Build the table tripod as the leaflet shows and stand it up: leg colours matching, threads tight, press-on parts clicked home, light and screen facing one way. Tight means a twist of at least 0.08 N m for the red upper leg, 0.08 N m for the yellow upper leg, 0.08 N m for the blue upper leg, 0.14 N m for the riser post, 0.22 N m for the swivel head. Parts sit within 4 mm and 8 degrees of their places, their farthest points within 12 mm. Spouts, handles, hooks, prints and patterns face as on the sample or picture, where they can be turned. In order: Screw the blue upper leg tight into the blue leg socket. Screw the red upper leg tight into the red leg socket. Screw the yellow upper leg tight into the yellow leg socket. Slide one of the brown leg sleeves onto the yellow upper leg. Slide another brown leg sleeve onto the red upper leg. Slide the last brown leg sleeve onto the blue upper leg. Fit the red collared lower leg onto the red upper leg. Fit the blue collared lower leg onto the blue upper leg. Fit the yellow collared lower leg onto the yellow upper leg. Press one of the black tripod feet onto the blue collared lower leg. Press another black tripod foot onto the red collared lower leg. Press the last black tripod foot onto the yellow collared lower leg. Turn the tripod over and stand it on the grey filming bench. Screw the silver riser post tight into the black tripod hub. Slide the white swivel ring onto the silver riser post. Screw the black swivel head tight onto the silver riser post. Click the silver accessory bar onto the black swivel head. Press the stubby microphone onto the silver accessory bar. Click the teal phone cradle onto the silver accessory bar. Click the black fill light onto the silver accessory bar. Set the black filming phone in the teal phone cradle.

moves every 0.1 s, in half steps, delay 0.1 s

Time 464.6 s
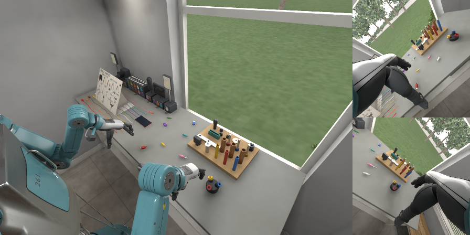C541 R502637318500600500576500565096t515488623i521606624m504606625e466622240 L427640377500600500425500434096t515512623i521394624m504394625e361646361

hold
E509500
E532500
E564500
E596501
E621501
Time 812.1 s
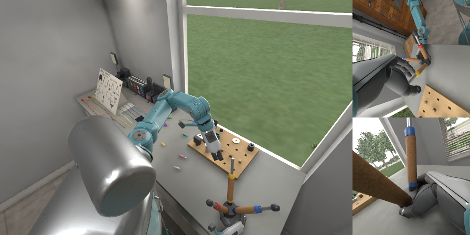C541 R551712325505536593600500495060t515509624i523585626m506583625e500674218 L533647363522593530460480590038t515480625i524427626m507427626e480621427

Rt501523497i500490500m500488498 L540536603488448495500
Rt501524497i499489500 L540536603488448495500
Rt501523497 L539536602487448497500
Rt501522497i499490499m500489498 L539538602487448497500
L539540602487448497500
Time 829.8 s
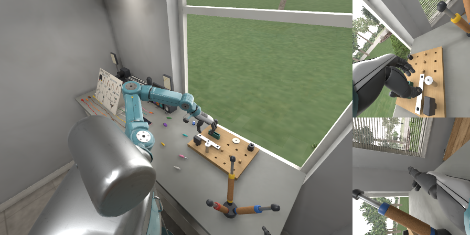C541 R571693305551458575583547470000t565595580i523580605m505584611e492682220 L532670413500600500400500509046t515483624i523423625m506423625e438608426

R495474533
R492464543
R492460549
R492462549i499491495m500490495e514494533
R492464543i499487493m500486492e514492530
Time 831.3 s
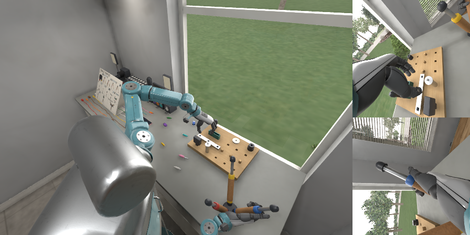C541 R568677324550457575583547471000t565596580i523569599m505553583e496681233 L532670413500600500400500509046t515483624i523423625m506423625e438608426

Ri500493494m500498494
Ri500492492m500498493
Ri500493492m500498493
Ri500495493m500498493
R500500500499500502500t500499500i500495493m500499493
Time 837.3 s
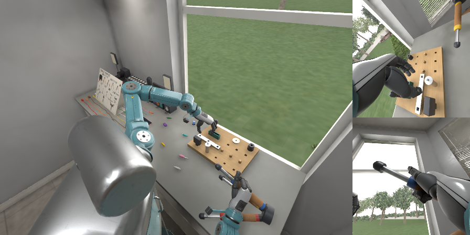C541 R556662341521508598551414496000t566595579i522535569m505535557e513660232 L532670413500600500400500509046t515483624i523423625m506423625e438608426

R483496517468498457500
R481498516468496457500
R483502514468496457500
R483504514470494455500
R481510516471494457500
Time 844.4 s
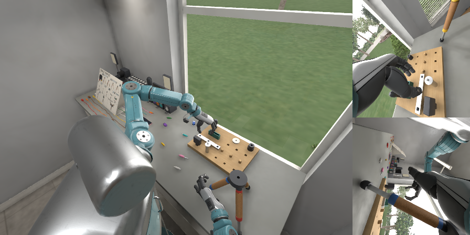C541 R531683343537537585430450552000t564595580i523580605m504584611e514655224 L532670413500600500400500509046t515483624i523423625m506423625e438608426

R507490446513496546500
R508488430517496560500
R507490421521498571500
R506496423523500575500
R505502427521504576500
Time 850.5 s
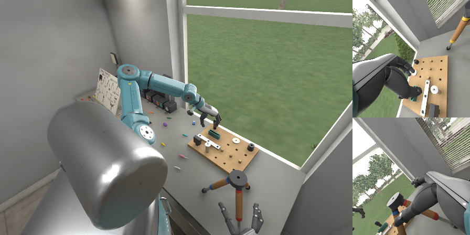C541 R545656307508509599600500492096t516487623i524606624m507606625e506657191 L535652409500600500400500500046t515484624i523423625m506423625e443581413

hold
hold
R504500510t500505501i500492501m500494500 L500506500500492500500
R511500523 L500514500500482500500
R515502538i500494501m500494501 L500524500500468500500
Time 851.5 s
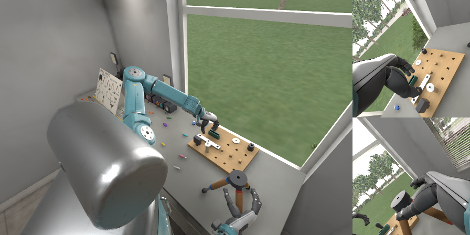C541 R550656322508508599600500492083t516499625i524596626m506597626e512659206 L535664408499600500411499455046t515484624i523423625m506423625e449586416

R505506551t500498499i500501499m500500499 L501564499501462499500
R505504545t500495499i500502499m500499500 L500556500500476500500
R502504540t500497498i500499499m500495500 L499542499500488500500
R502502534t500508499i500490500m500488500 L500530500
R501502527t500510500i500489500m500488500 L500516500
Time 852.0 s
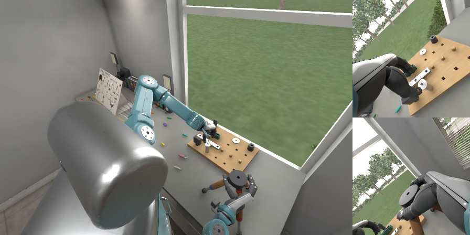C541 R552657336508509599600500492079t515500625i524594626m506593625e513660220 L536679408500600500429500430046t515484624i523423625m506423625e459598419

R503502520t500511500i500489500m500488500 L500504500500500500500
R501502513t500511500i500489500m500488500
R500500508t500510500i500497500m500495500
Rt500503500i500503500m500495500 L500500500
Rt501516497i499491498m500492497
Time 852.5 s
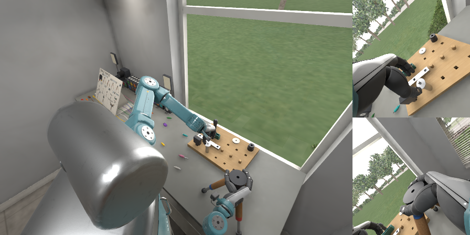C541 R553658341508508599600500492047t515515625i524579626m506575625e513660225 L536681408500600500429500430046t515484624i523423625m506423625e459599419

Rt503535490i498478496m499483494
Rt505548480i498470493m499477490
Rt504542483i498475494
Ri498474494m499478491
Rt502535487i499478496m499481492
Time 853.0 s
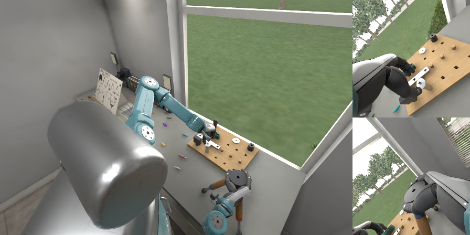C541 R553658341508508599600500492032t517524622i523574623m506568624e513660225 L536681408500600500429500430046t515484624i523423625m506423625e459599419

Rt501531490i499481498m500484494
Rt501527492i499484498m500487495
Rt500524494i499486498m500489496
Rt499520496i499487499m499491497
Rt499517497i499489499m499492497
Rt498516497i499490499m499493497
Rt498516497i499490499
Ri500489499
Rt499519497i500488499m500492497
Rt499523495i499486498m500490496
Ri499485498 L500506500
L500514500
Rt499522495i499486498 L500528500
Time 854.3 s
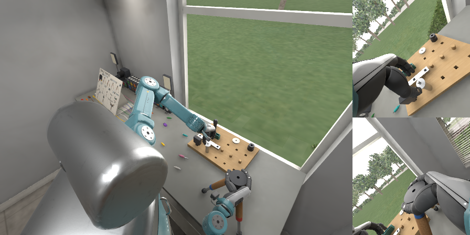C541 R553658341508508599600501491034t516522623i524575624m506568624e514660225 L536682408500600500429500430046t515484624i523423625m506423625e460599419

L500540500
L500552500499500501500
Rt498521496i499487499 L501556501
L500548500
L500536500t500496500i500502500m500502500
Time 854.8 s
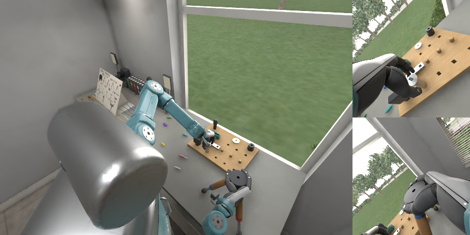C541 R553658341508508599600501491035t516522623i524575624m506568624e514660225 L536694408499600500429499430046t515484624i523423625m506423625e464605420

Rt498520496i499488499m500491497 L500524500t500494500i500504500m500504500
L499512501i500504500
L500504500t500496500i500504500m500504500
Rt498519496i499486498 Lt500496500i500504500m500504500
L500500500i500504500m500504500
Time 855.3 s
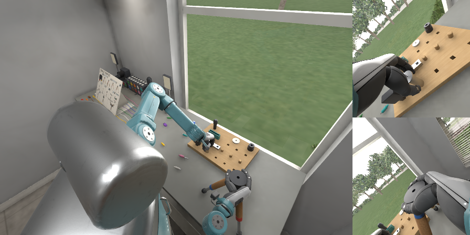C541 R553658341508509599600501491035t516521623i524576625m507568625e514660225 L536699408499600500429499430035t515477624i523428625m506427625e465608420

Lt500497500i500504500m500504500
Rt498520495 Lt500496500i500504500m500504500
Li500504500m500504500
Lt500496500i500504500m500504500
Rt498521496i499486498m499490496 Lt500496500i500504500m500504500
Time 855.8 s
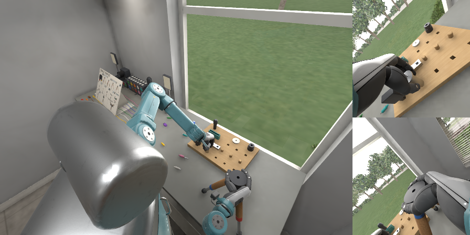C541 R553658341508509599600501491034t516522623i524575624m507568625e514660225 L536699408499600500429499430023t516472624i523434625m506434625e465608420

Lt500496500i500504500m500504500
Lt499501500i500505500m500504500
Rt497520496i499489499m499491496 L500498500t500496499i500501500m500501500
Rt497519496 L500494500t501488496i499504498m500503498
Rt497518497m500492497 L500482500t502480494i499506498m500506497
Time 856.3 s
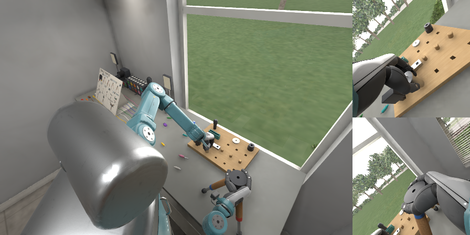C541 R553658341508508599600501491035t516521623i523575624m506568624e514660225 L536698408499600500429499430019t515471625i524438626m506437625e465608420

Rt498519497i500487499 L500472500t502481494i499508497m500508496
Rt498521496m500491497 L500466500i499509497m500509496
L500464500i499510497
L500470500
Rt497520496i499488498 L500480500i498509497
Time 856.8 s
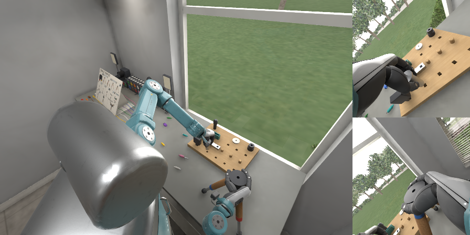C541 R553658341508508599600501491036t516521623i524575625m507568625e514660225 L536691408500600500429499430016t516468624i524438625m507437625e463604420

L501490501
hold
hold
hold
L500488497
L500474494
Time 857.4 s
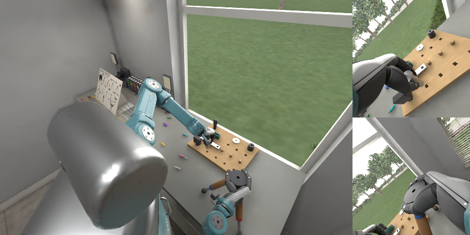C541 R553658341508509599600501491035t516521623i524574624m507568625e514660225 L536689409499600500429499430016t516468624i524438625m507437625e462602420

L503458489500502500500
L505444479500506500500
L508426465500508500500
L512414452500510500500
L514410442500514500500
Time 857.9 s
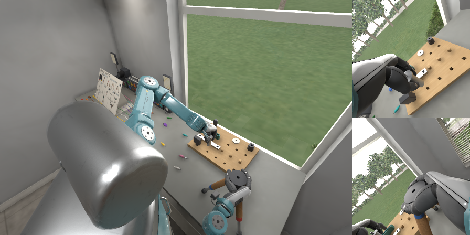C541 R553658341508509599600501491035t516521623i524574624m507568625e514660225 L537676404500600500427500432016t516468624i524438625m507437625e459598419

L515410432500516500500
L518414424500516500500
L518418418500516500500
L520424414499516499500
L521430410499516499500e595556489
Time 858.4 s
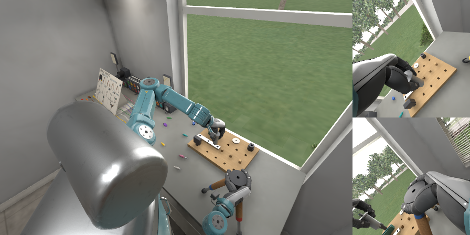C541 R553658341508509599600501491035t516521623i524574624m507568625e514660225 L541652385500600500418500443016t516468624i524438625m507437625e465602420

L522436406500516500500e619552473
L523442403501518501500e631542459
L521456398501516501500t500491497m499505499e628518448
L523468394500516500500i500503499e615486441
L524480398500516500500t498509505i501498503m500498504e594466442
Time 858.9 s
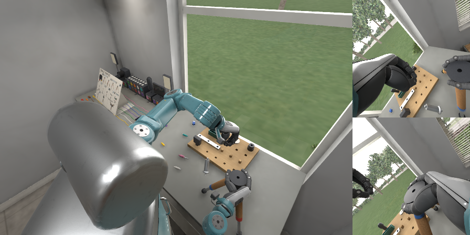C541 R553658341508509599600501491035t516521623i524574624m507568625e514660225 L546636359500600500410500457000t517455620i522445623m506445621e496613411

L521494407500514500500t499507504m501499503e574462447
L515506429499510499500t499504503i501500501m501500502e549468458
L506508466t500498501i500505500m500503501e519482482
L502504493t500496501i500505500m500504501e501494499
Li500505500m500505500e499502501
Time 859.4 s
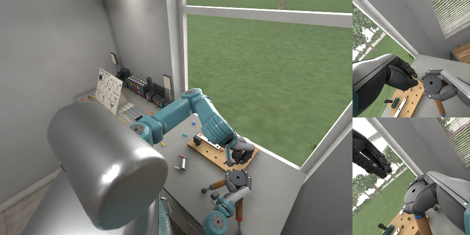C541 R553658341508508599600501492035t516521623i524574624m507568625e514660225 L551634338501600501406501466001t515460624i524444625m507445625e513605399

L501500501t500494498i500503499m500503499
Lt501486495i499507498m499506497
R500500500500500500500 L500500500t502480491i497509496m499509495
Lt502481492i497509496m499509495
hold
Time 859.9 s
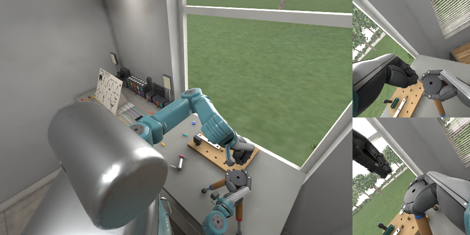C541 R553658341508509599600502491035t516521623i524574624m507568625e514660225 L551634339501600500406501466000t515455624i524449625m506449625e513605399

hold
Lt502484492i499508497
Lt501488494i499506497m499505497
L499500501500502500500t501493496i500504498m499503498
L494496506500508500500t500501499i500497500m500496500e486488511
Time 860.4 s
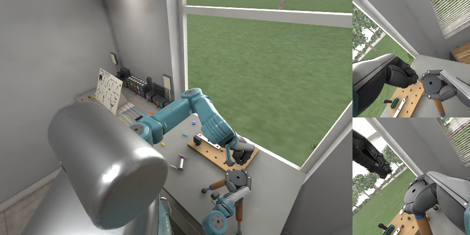C541 R553658341508508599600502491035t515521623i524574624m507568625e514660225 L551634339501600500406501466000t515454623i524449625m506449625e513606399

Rt499519496i499489499m499491495 L486490511503518500500t500516501i502486502m500484502e470476526
L474480519503532500500t500526501i501477501m500478501
L464472529504548501500t500524501i500480500m500480501
Rt499521496i499487499m500489496 L453466540506564503500
Rt499522495i499486498 L443466547506574503500i499496500m501496500
